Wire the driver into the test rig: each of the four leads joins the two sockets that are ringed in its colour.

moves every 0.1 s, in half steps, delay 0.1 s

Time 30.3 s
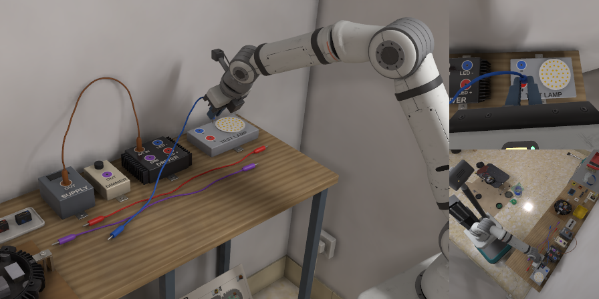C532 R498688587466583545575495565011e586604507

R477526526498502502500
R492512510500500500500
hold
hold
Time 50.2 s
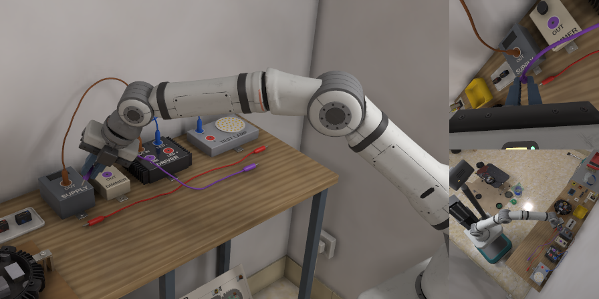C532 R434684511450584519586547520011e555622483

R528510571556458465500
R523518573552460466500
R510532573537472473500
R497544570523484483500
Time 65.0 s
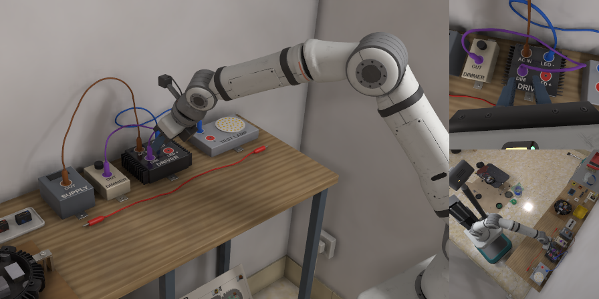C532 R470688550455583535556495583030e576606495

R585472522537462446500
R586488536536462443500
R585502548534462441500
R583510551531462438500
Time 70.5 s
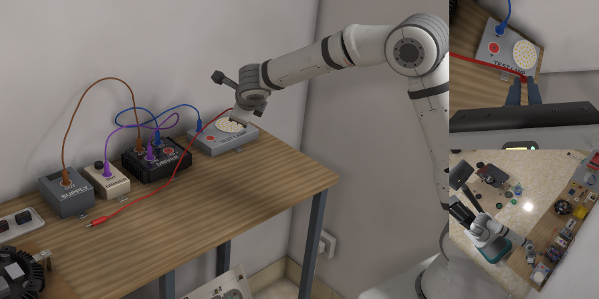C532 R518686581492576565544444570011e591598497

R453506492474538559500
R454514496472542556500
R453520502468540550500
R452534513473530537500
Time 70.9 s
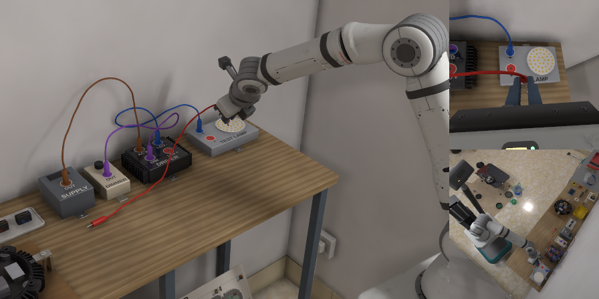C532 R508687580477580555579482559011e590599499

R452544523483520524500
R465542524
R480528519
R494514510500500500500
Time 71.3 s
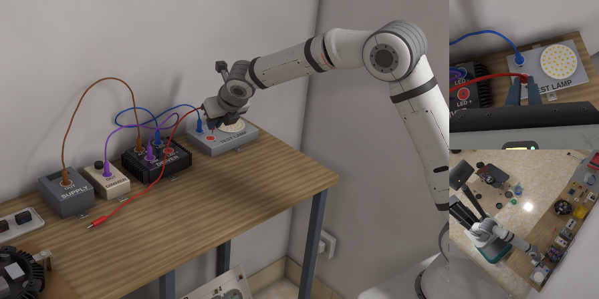C532 R500695584472582549587500550011e584604505

hold
hold
hold
hold
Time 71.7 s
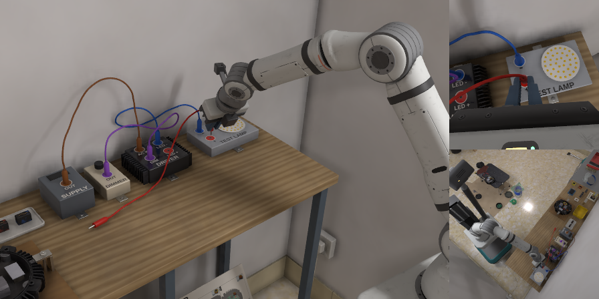C532 R499697585472582549587500550011e583606506

hold
R500506500
R500512502
R498514502
R498510502
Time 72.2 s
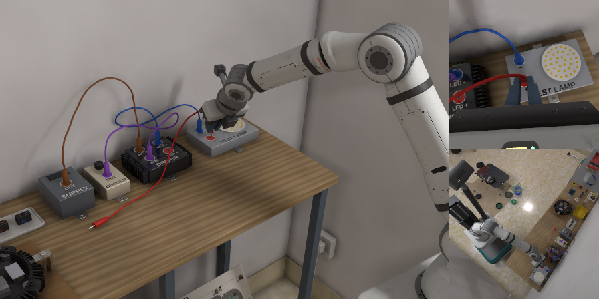C532 R499698585472582549587500550011e582606507

R498506502
R498508502
R500508502
R500512502
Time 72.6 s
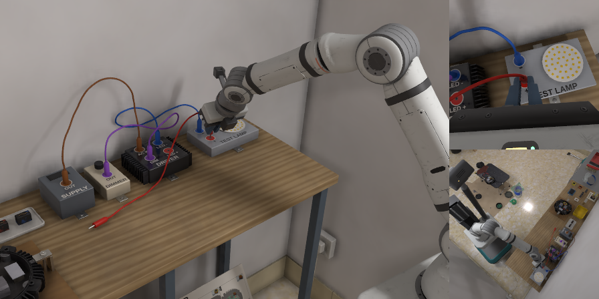C532 R499700585472582549587500550011e581607507

hold
hold
R500520502
R500532502
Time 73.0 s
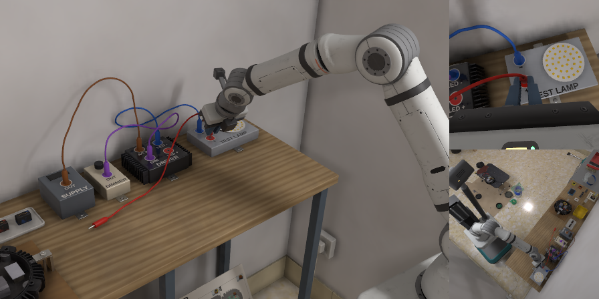C532 R499700585472582549587500550011e581607507

R500542502
R500542502
R500544502
R500534502
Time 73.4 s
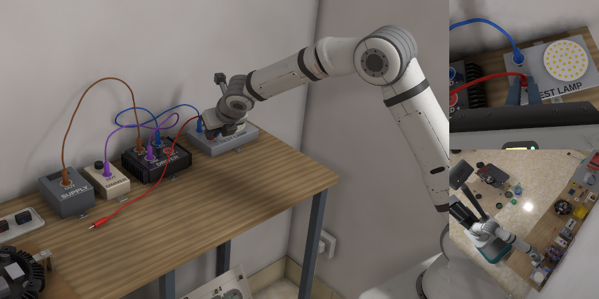C532 R499703585470581551587500550011e580608508

R500524502
R500514502
R502506502
R502498502
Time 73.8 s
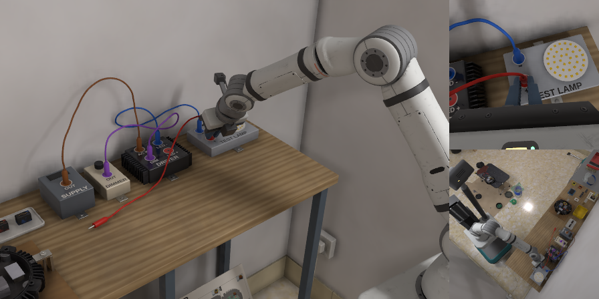C532 R499703585471581550587500550011e580608508

R502496500
hold
hold
R502500502500500500519
R502502502
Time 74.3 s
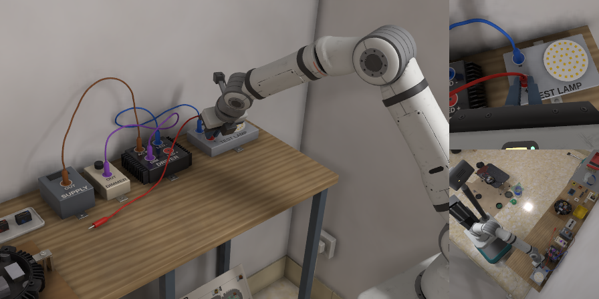C532 R499703585472582549587500550011e580608508

hold
hold
R502498498
R503492495
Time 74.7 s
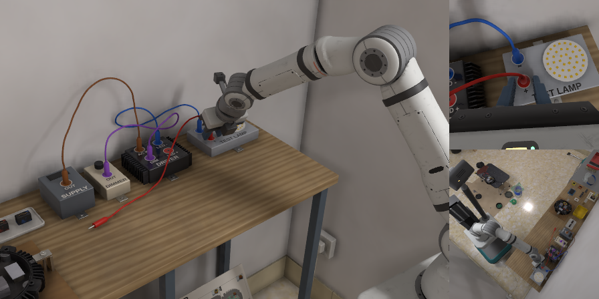C532 R499703585472582549587500550030e580608508

R506480488
R511466477
R518442461498502502500
R521424446495504505500
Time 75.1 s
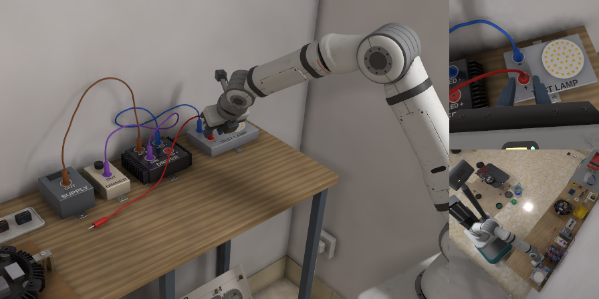C532 R500700583472582549587500550030e583606506

R506422427484514518500
R482434412468524532500
R452462406457532538500
R430486407454536539500
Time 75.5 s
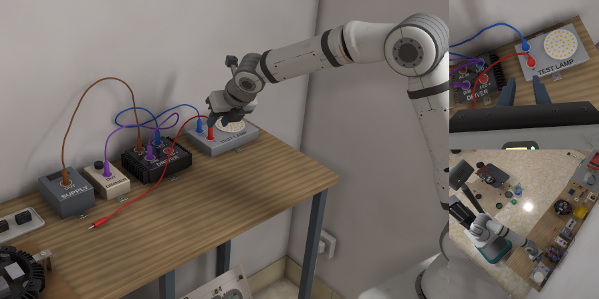C532 R501685569466584543590516541030e592597497

R416506410449536538500
R415510413447536537500
R415510415444536533500
R416508417444534531500
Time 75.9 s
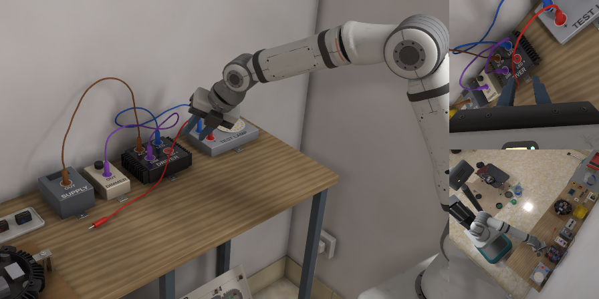C532 R486684551452584525588548506030e589598494

R417508416441532528500
R420508418438530524500
R422508419435528521500
R425508423434524517500
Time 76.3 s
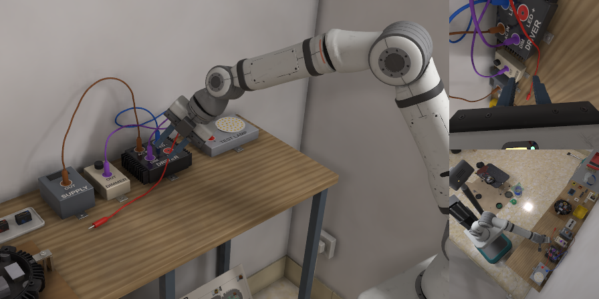C532 R470686534440580503574557465030e582602494

R429510424431522512500
R430514428430518506500
R436524433429514502500
R441532438430512499500
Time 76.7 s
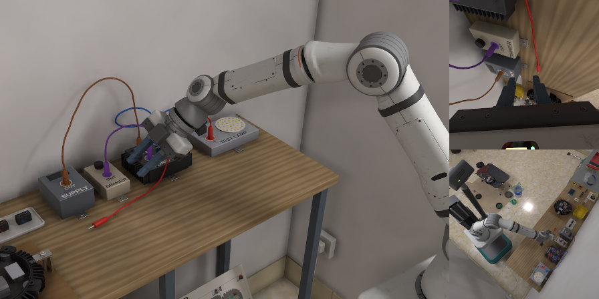C532 R455688518433571478561537430030e573608496

R444550443441508495500
R450562452456504496500
R463560465475502497500
R480544482
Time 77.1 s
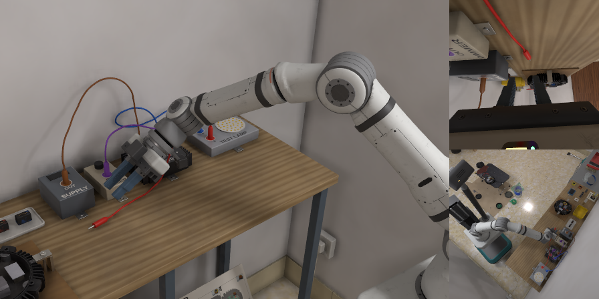C532 R444697507433559456557503418030e561621500

R490520492
R498508498
hold
hold
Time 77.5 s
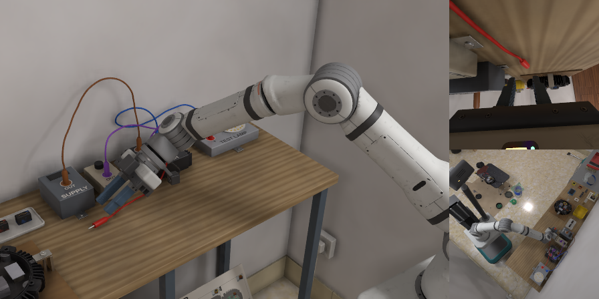C532 R441703504432557454556500417030e557625500

R495508497500496500500
R492520492500494500500
R489534488500494500500
R487536489500494500500
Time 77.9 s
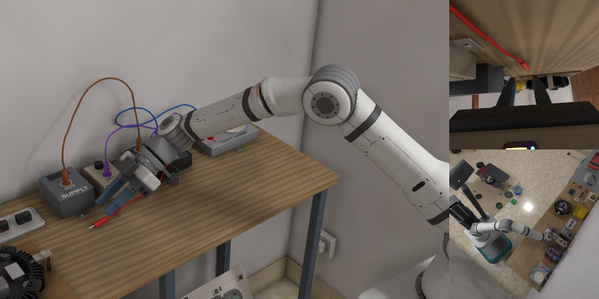C532 R440705503433557452558500419030e556627501

R490532492
R495524495500498500500
R500510498
hold
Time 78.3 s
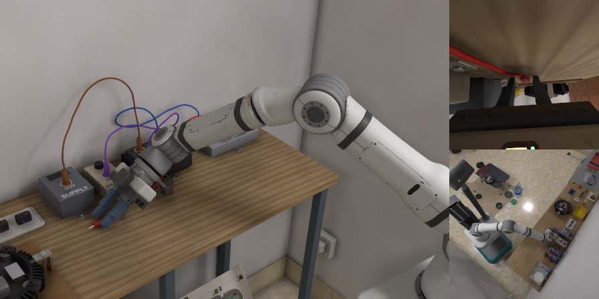C532 R438711502435557450560500420030e553632501

R500504500
R500504500502500500470
hold
R500504500
hold
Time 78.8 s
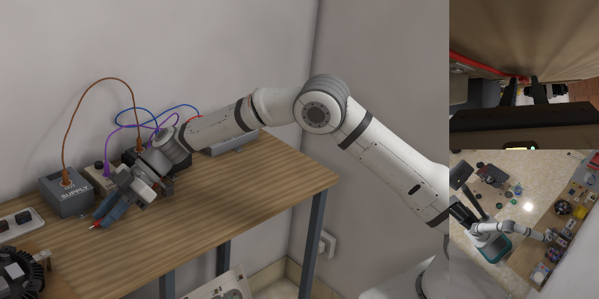C532 R439711501435557450561500421020e552632501

hold
hold
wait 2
R500484502
R500464502506500501500
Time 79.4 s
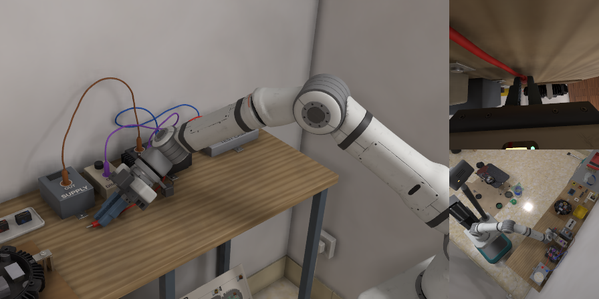C532 R439711501435557450561500421011e552632501

R501444506526498506500
R504442507549496509500
R505448513565492508500
R506454517571490505500
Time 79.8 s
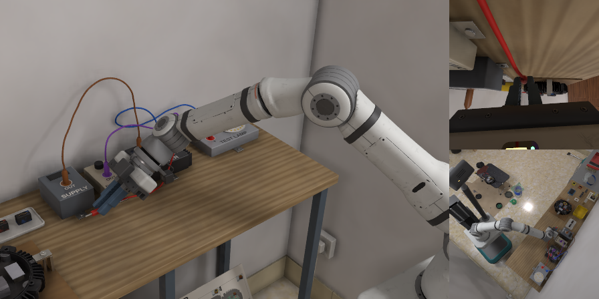C532 R439702503433563460562516423011e557624498

R509458521572486500500
R514456524571482496500
R519456531570478490500
R524458535568476485500
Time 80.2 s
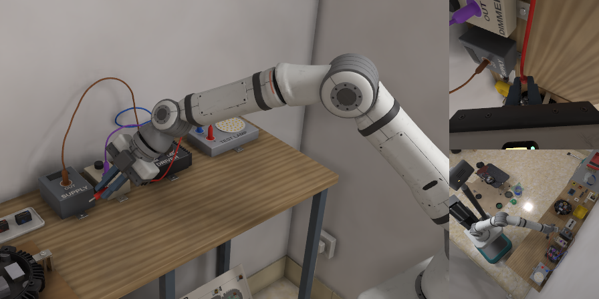C532 R441693506435575487568550446011e562615490

R531460544567472479500
R538464551564470475500
R545470562561468472500
R552478568558466468500
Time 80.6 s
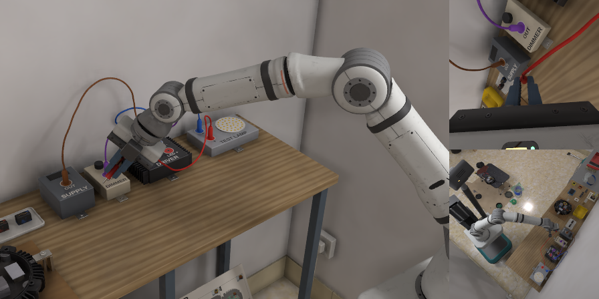C532 R446685515445582512581556487011e566611486

R560486575556466465500
R566492582553466463500
R574498592550466460500
R578502601546468459500
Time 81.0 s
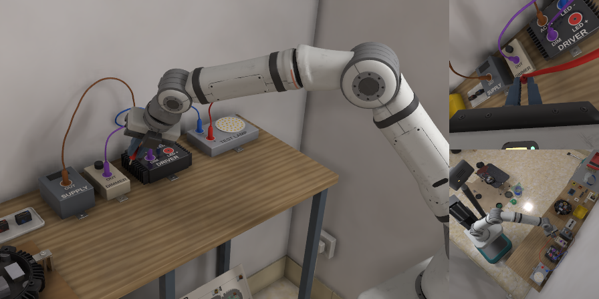C532 R458682530458584534590534527011e569608487

R576512610535476465500
R564524609523484474500
R538538594511492487500
R514544573
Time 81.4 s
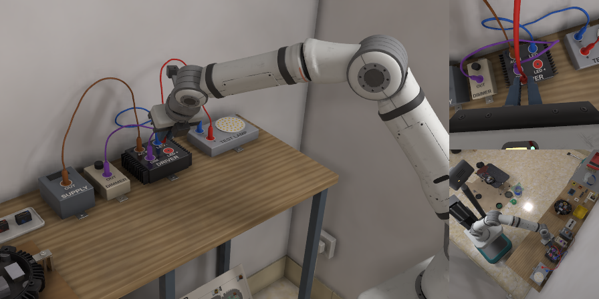C532 R473684551471582549587503548011e573607492

R498540546
R494526528
R496512509500500500500
R498504502
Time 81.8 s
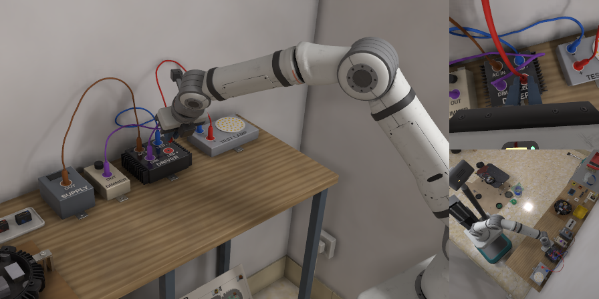C532 R474692562472582550587500550011e570611497

hold
hold
R498508502
R497516505
R497518505
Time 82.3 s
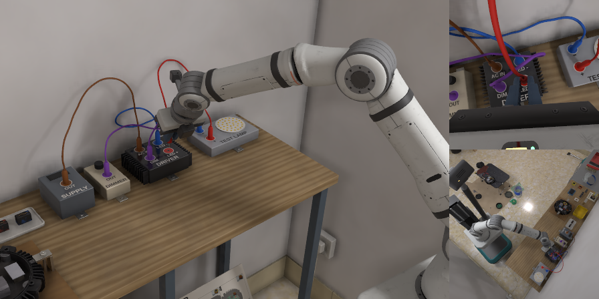C532 R473693562472582550587500550011e570611498

R498512502
R498506502
R498506502
R498508502
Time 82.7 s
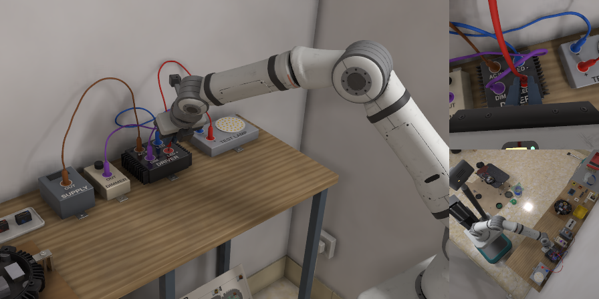C532 R473695563472582550587500549011e569613499

R500510502
hold
hold
hold
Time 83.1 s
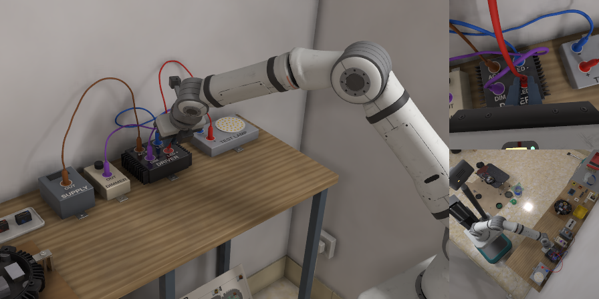C532 R473697563471582550587500550011e568613499

R500518502
R500530502
R500540502
R500540502
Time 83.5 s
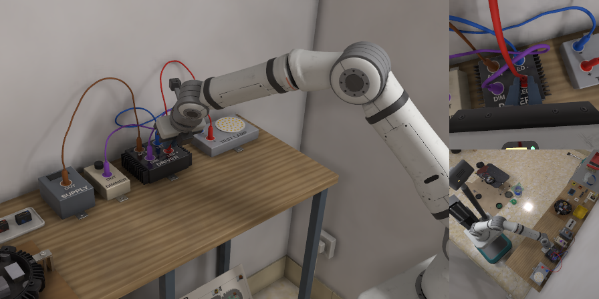C532 R473698563471582550587500550011e568614499

R500536502
hold
R500526502
R500514502
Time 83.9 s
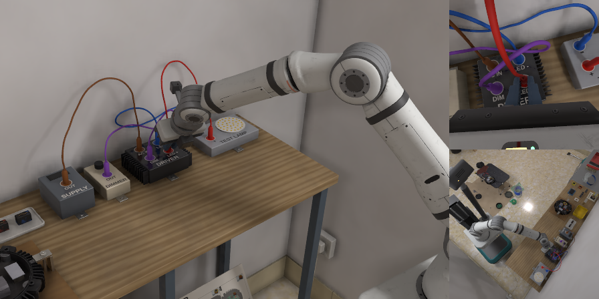C532 R473699563470581551587501550011e567614499

R500506502
R502498502
R502496502
hold
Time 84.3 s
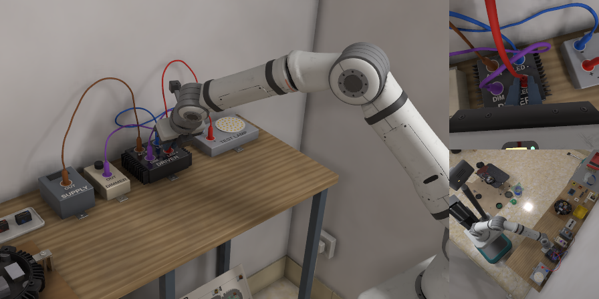C532 R473699563471582550587500550011e568614499

hold
R502500502500500500519
R502502502
hold
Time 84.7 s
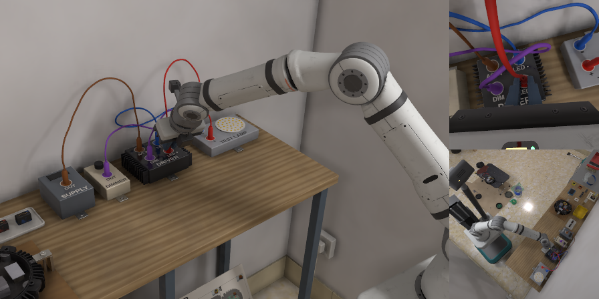C532 R473699563471582549587500550012e568614499

R500500498
R500496498
R501492496
R506482488
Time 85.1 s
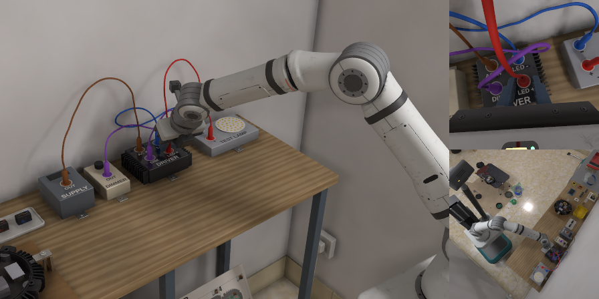C532 R473699563471582549587500550030e568614499

R512468479
R521444465
R528426451502500500503
R535414437505500503500
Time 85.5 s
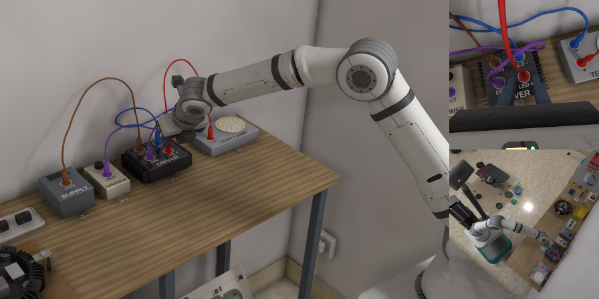C532 R475693560471582549587500550030e571610496

R541416429509500504540
R547426420512500506538
R548438415514500507540
R548450413514502509540
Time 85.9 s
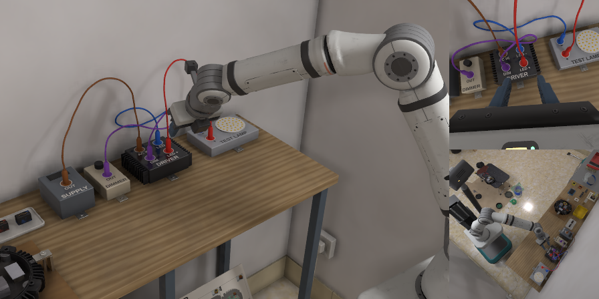C532 R483676546469578554587500550050e584598486

R545460420514502507540
R535472439509500504540
R524482460504500501533
R512492481
